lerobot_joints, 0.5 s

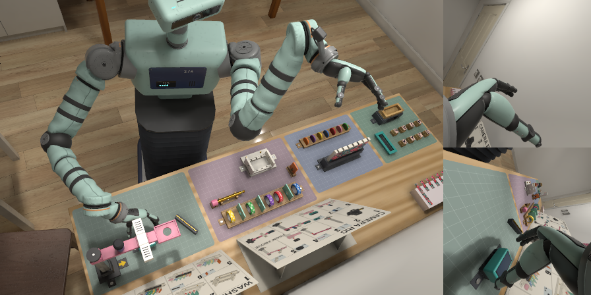R joints 47 43 -29 91 107 -79 -62, 558 -142 73, 48 15 -87, -29 96 0, 77, tips 13 -6 105, 17 84 106, 3 84 106. L joints 105 8 33 110 -6 -122 99, 491 347 660, 99 -6 -12, -6 -100 -3, 81, tips 13 10 103, 18 -89 104, 3 -89 105. Torso joints 225. Base. Camera 854 -74 1172, -46 19 -87, 13 98 14
{"right_j1.pos": 47.0, "right_j2.pos": 43.1, "right_j3.pos": -29.1, "right_j4.pos": 90.7, "right_j5.pos": 106.7, "right_j6.pos": -78.5, "right_j7.pos": -61.6, "right_grip.pos": 95, "right_thumb_x.pos": 12.7, "right_thumb_y.pos": -5.6, "right_thumb_z.pos": 104.6, "right_index_x.pos": 17.4, "right_index_y.pos": 83.7, "right_index_z.pos": 105.5, "right_middle_x.pos": 2.9, "right_middle_y.pos": 83.8, "right_middle_z.pos": 105.5, "left_j1.pos": 105.0, "left_j2.pos": 7.8, "left_j3.pos": 33.3, "left_j4.pos": 109.6, "left_j5.pos": -5.8, "left_j6.pos": -122.0, "left_j7.pos": 99.0, "left_grip.pos": 100, "left_thumb_x.pos": 12.7, "left_thumb_y.pos": 10.3, "left_thumb_z.pos": 103.3, "left_index_x.pos": 17.8, "left_index_y.pos": -89.0, "left_index_z.pos": 104.3, "left_middle_x.pos": 3.4, "left_middle_y.pos": -89.5, "left_middle_z.pos": 105.3, "t1.pos": 224.5, "forward.pos": 0.0, "left.pos": 0.0, "turn_left.pos": 0.0}

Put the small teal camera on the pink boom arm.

{"right_j1.pos": 48.4, "right_j2.pos": 37.5, "right_j3.pos": -30.0, "right_j4.pos": 80.1, "right_j5.pos": 104.6, "right_j6.pos": -76.8, "right_j7.pos": -69.5, "right_grip.pos": 95, "right_thumb_x.pos": 12.8, "right_thumb_y.pos": -5.2, "right_thumb_z.pos": 104.6, "right_index_x.pos": 17.3, "right_index_y.pos": 83.3, "right_index_z.pos": 105.5, "right_middle_x.pos": 3.0, "right_middle_y.pos": 84.0, "right_middle_z.pos": 105.5, "left_j1.pos": 105.1, "left_j2.pos": 7.8, "left_j3.pos": 33.3, "left_j4.pos": 109.7, "left_j5.pos": -5.8, "left_j6.pos": -122.1, "left_j7.pos": 99.0, "left_grip.pos": 100, "left_thumb_x.pos": 12.7, "left_thumb_y.pos": 10.2, "left_thumb_z.pos": 103.3, "left_index_x.pos": 17.8, "left_index_y.pos": -89.0, "left_index_z.pos": 104.3, "left_middle_x.pos": 3.4, "left_middle_y.pos": -89.4, "left_middle_z.pos": 105.3, "t1.pos": 224.5, "forward.pos": 0.0, "left.pos": 0.0, "turn_left.pos": 0.0}
